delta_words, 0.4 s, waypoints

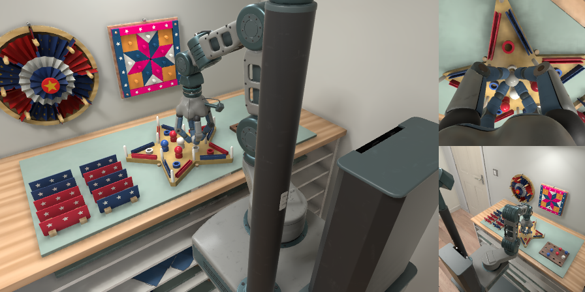R -88 548 894, 0 100 0, -95 0 -30, 21, tips 0 -20 156, 20 0 156, 0 20 156, -20 0 156. Base. Camera 630, -1 55 84, 100 1 0

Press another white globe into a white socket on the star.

R down 16 away 1 close 15t500519490i471500482m500470481r529500482 B500500500
